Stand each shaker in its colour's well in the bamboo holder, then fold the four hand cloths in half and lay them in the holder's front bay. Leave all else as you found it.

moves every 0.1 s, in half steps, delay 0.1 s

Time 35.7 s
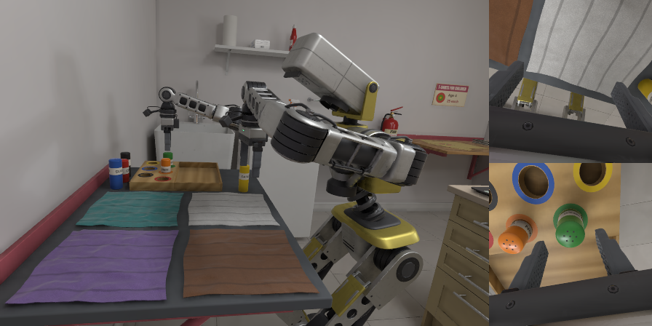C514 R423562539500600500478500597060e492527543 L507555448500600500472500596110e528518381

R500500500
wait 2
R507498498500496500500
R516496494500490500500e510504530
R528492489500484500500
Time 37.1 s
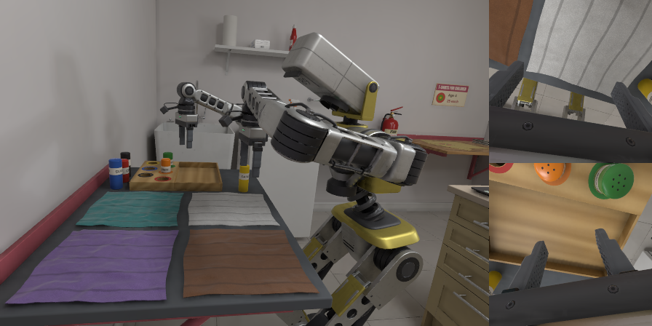C514 R445557531500600501439499579060e504527564 L507555448500600500472500596110e528518381

R556500471498464499500
R556500471501464498500
R556500471501464498500
R556500473500464500500
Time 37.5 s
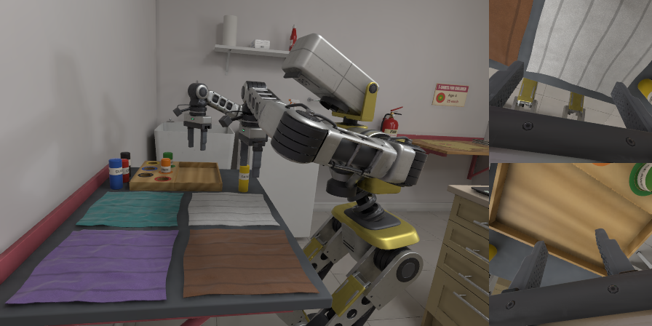C514 R459557524500600501418500557060e509529569 L507555448500600500472500596110e528518381

R556502473498464499500
R556502471499464498500
R556500471501464498500
R556500471500464500500
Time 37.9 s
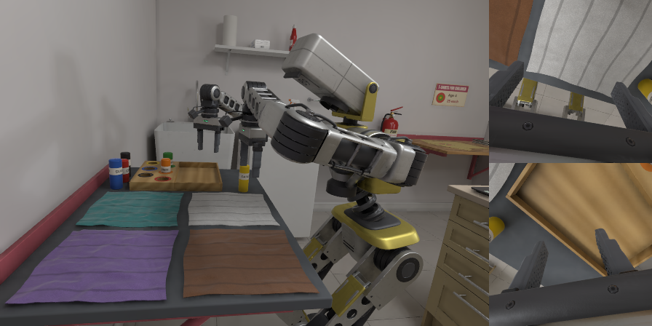C514 R469558518500600500407500536060e510529571 L507555448500600500472500596110e528518381

R556502471500464500500
R556502471498464499500
R556500471499464498500
R556500473501464498500
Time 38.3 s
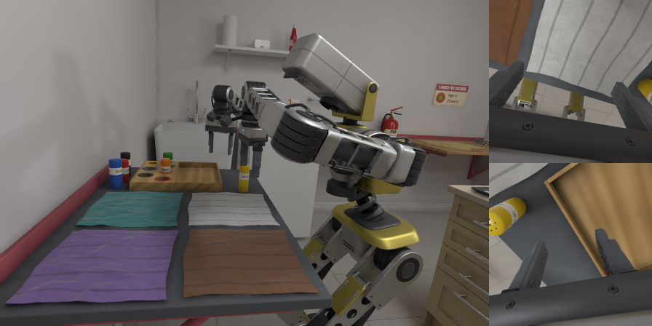C514 R482558512499600500400499510060e511530572 L507555448500600500472500596110e528518381

R555500470500464500500e497490497
R556502471500464500500
R556502473501466498500
R549502475501468498500
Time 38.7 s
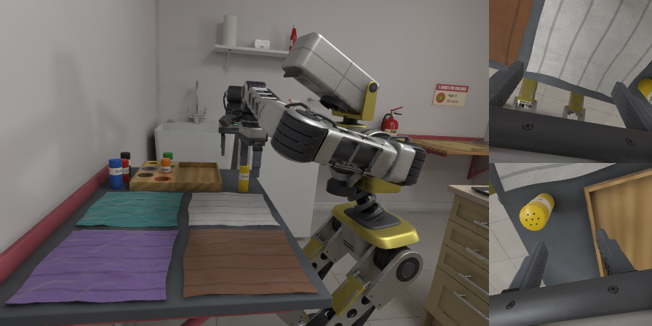C514 R495558505499600501402500479060e510528571 L507555448500600500472500596110e528517381

R542500479498472499500
R530500484498480499500
R520500489500488500500
hold
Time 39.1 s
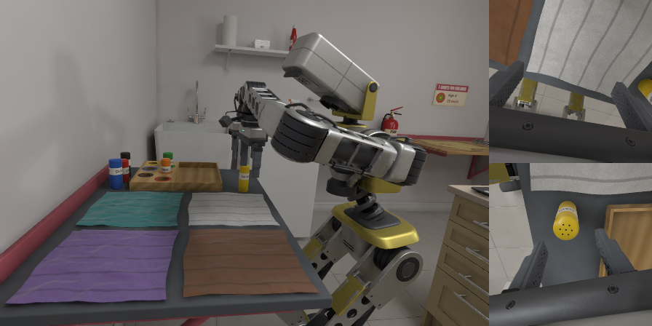C514 R503558501500600500407500463060e508528569 L507555448500600500472500596110e528517381

hold
hold
R500500500
hold
R500506500
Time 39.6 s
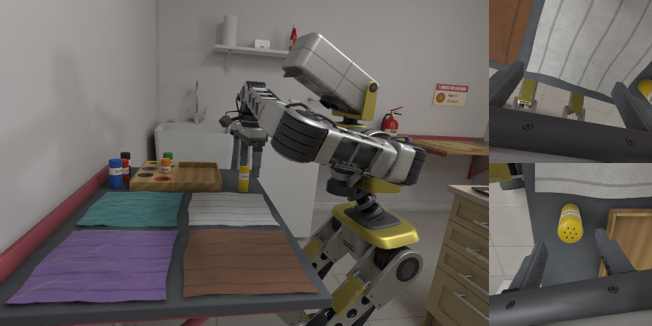C514 R504558501500600500408500461060e508527568 L507555448500600500472500596110e528517381

R500512500
R500524500
R500534500
R500542500
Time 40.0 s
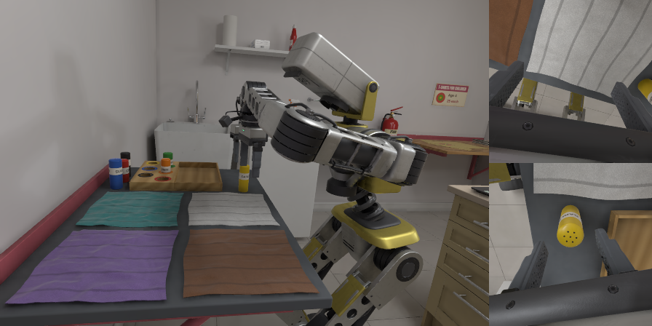C514 R504562501500600500408500461060e508529569 L507555448500600500472500596110e528517381

R500546500
R500544500
R500536500
R500526500
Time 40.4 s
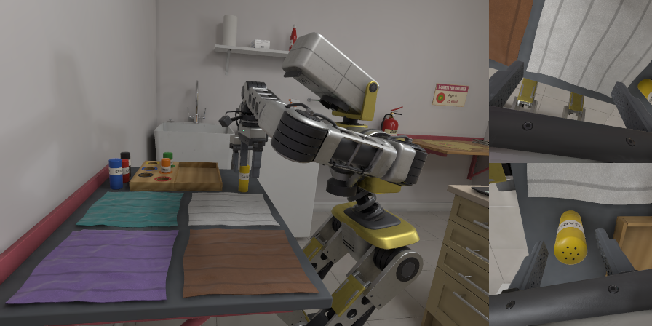C514 R504572501500600500408500461060e509533571 L507555448500600500472500596110e528517381

R500518500
hold
hold
hold
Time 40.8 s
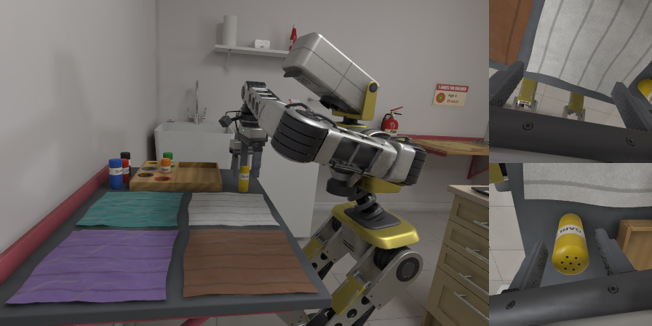C514 R504575501500600500408500461060e510534571 L507555448500600500472500596110e528517381

R500500500500500500495
hold
R500500500500500500495
hold
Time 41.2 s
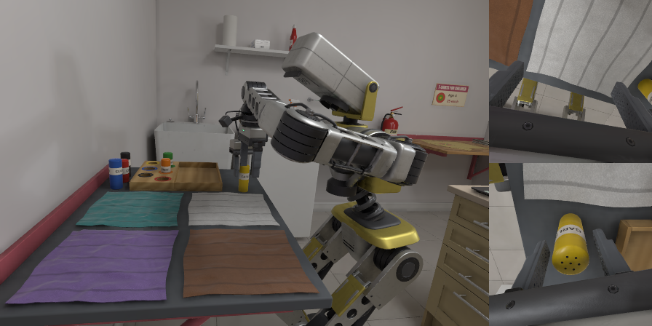C514 R504574501500600500408500461050e510534571 L507555448500600500472500596110e528517381

R500500500500500500495
hold
R500500500500500500495
hold
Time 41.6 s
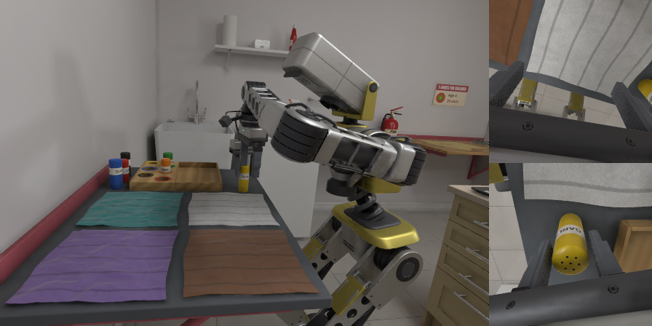C514 R504574501500600500408500461040e510534571 L507555448500600500472500596110e528517381

R500500500500500500495
hold
R500500500500500500495
hold
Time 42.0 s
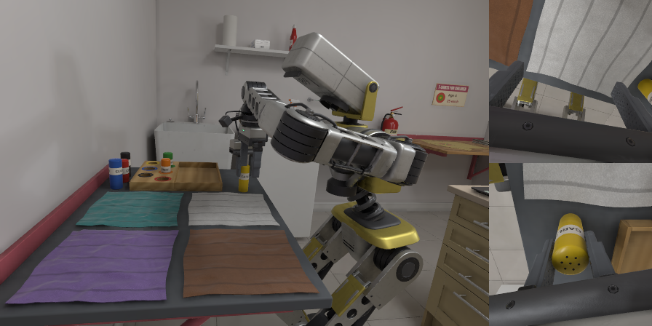C514 R504574501500600500408500461036e510534571 L507555448500600500472500596110e528517381

R500500500500500500495
R500500500500500500504
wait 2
R500492500
R498484499
R498470499
R498460501500502500500
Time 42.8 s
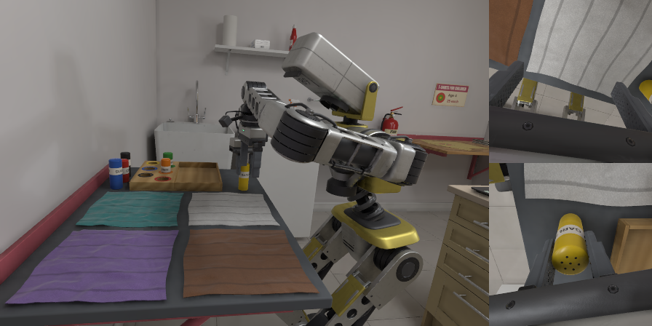C514 R504572500500600500408500461035e510533571 L507555448500600500472500596110e528517381

R493456504500506500500
R487460509500512500500
R481468515500518500500
R475476520500524500500
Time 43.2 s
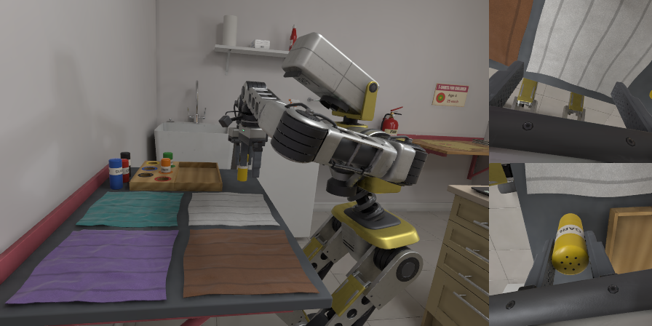C514 R502563502500600500406500467035e509531570 L507555448500600500472500596110e528517381

R473484521500528500500
R473486521500530500500
R472486523500530500500
R472486523500530500500
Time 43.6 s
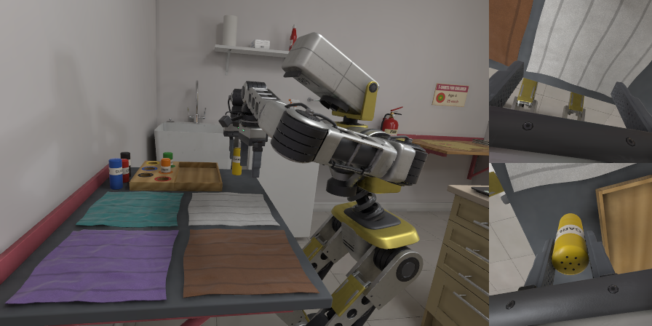C514 R496560506500600500401500487035e511530572 L507555448500600500472500596110e528517381

R472488523500530500500
R475488522500530500500e512492510
R477488520502528501500
R478490517502524501500
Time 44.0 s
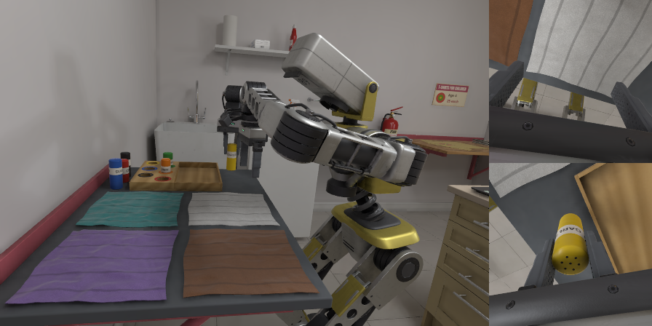C514 R491557511500600500400500510035e514529574 L507555448500600500472500596110e528518381

R484494512500516500500
R491496508500510500500
hold
hold
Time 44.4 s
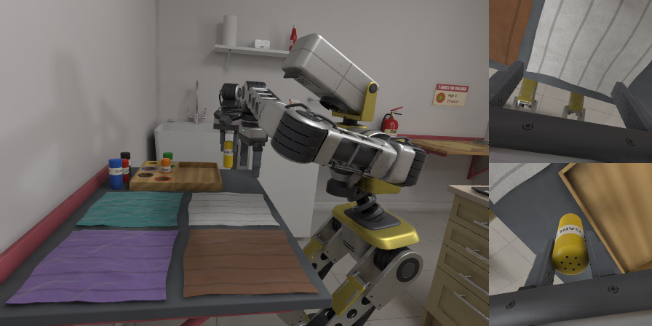C514 R488556514500600500402500521035e514528575 L507555448500600500472500596110e528518381

R500500500
hold
B501500500
B510500500
B525500500
B540500499
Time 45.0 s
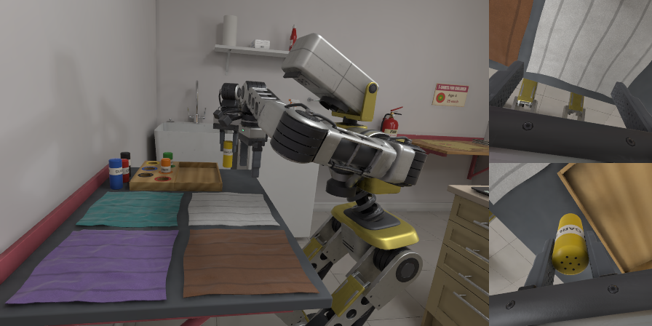C514 R487556513500600500402500521035e513528574 L506555448500600500472500596110e526518381

B548500499
R498500499 B546500499
B536500500
B520500500
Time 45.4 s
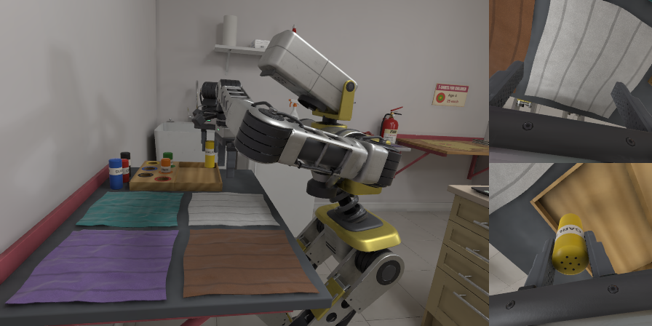C514 R468556508501600500402500521035e496528569 L488555443500600500472500596110e508518376

hold
hold
hold
hold
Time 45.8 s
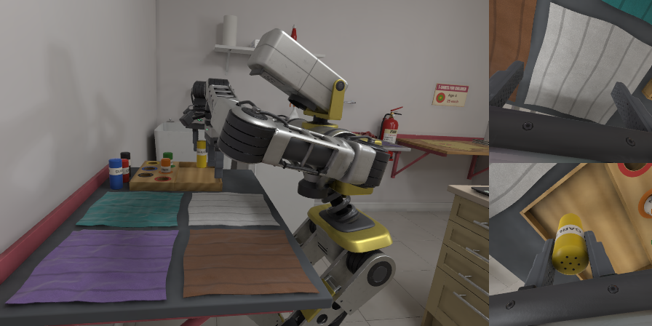C514 R464556507500600500402500521035e491528568 L483555442500600500472500596110e504518375

hold
hold
R496498505500504500500
R490498512500508500500
R483496524500516500500
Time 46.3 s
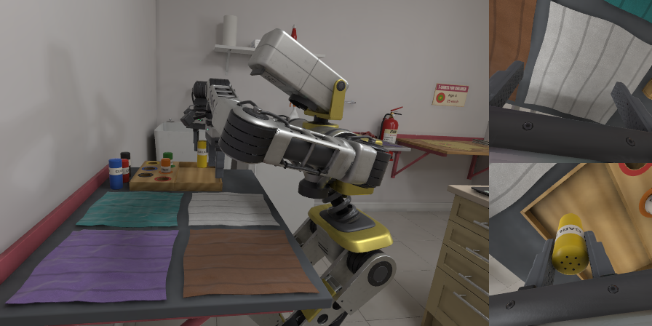C514 R464556507500600500402500522035e491528568 L483555442500600500472500596110e504518375

R476494533500522500500
R471492542500528500500
R468492547500532500500
R465492548500534500500
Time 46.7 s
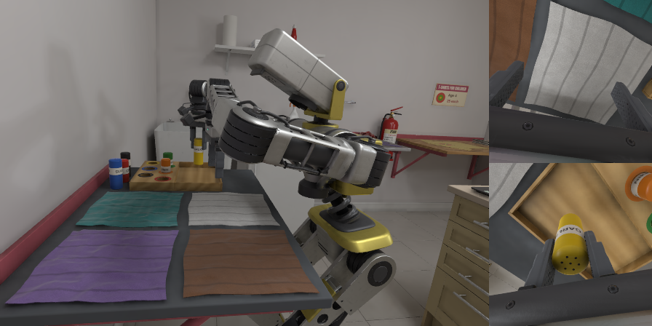C514 R458554515501600500408501539035e494529571 L483555442500600500472500596110e504518375

R463492548501534502500
R463492548501534502500
R465492548500534500500
R465492548500532500500e509490505
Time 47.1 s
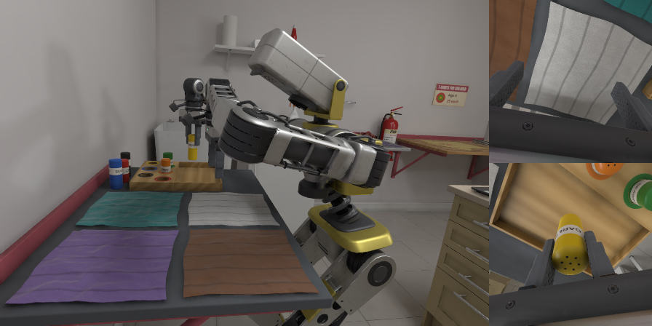C514 R450553526500600500421500561035e496529572 L483555442500600500472500596110e504518375

R463492548500532500500e504486501
R463490548502534501500e504488501
R465492548502534501500
R461492547499534502500
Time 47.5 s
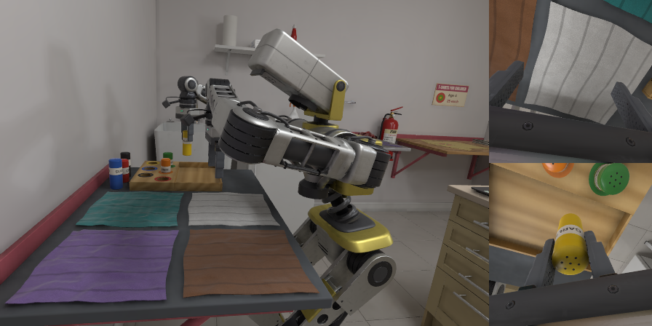C514 R443551535501600500436500577035e497527572 L483555442500600500472500596110e504518375

R458492544499532502500
R449494539502532501500
R439496532502530501500
R429498523500528500500
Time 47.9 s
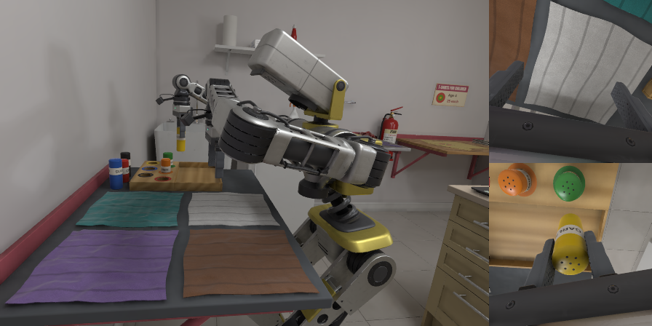C514 R434550544500600500457500590035e494526570 L483555442500600500472500596110e504518375

R422502517500524500500e452478451
R424506511502518501500e455478447
R427506506501514502500
R436514498
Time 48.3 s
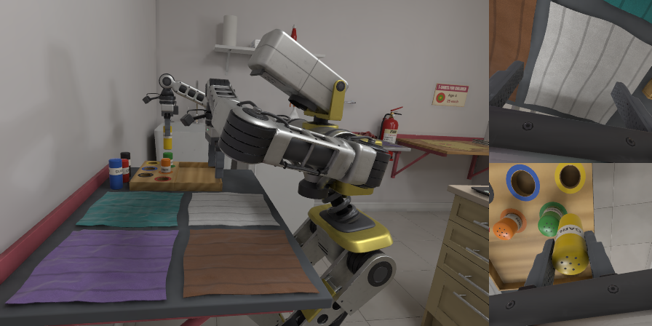C514 R418550549501600500474501597035e484522560 L483555442500600500472500596110e504518375

R443520494501502502500
R458524494
R470528495
R484534497500500500500
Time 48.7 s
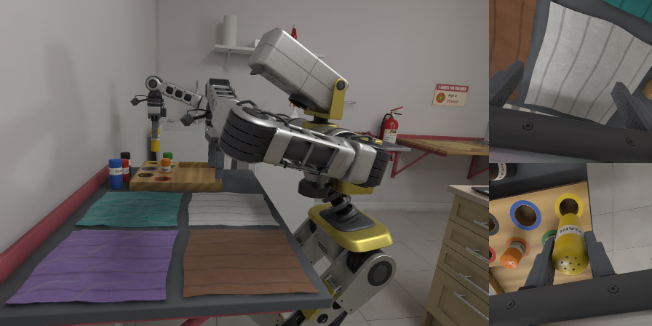C514 R407554548500600500478500598035e476520548 L483555442500600500472500596110e504518375

R492536498
R498534499
R500528500
R500522500
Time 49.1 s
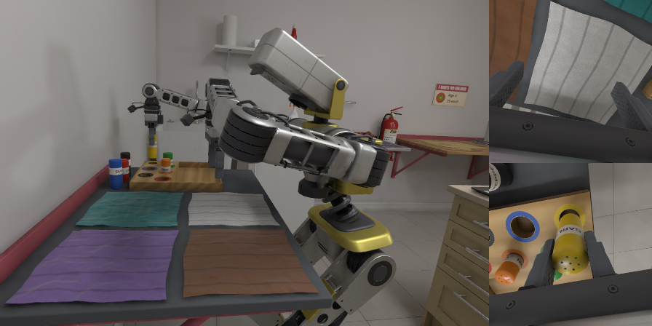C514 R404561548500600500478500598035e474523547 L483555442500600500472500596110e504518375

R500514500
hold
hold
hold
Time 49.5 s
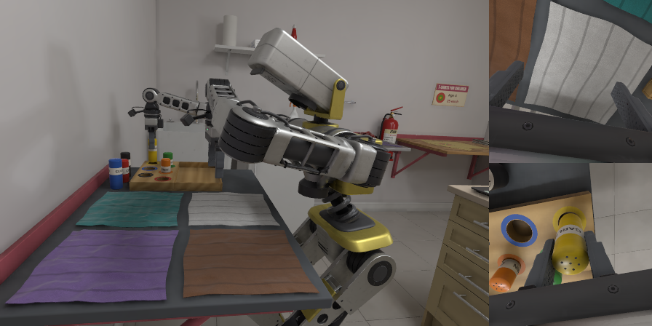C514 R404565548500600500478500598035e475525548 L483555442500600500472500596110e504518375

hold
R500500500
R501502498
R502504499
R502506499
R501510498
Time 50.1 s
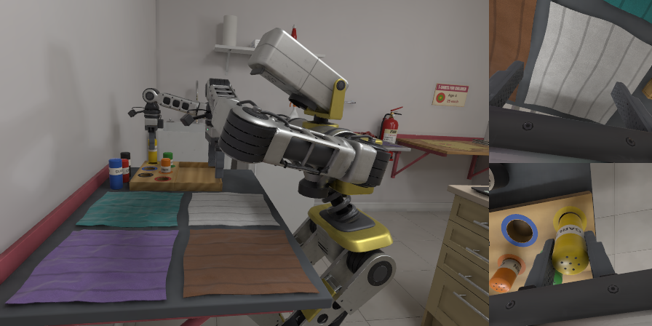C514 R404565548500600500478500598035e475526549 L483555442500600500472500596110e504518375

R501514498
R501516498
R500516500
R500516500
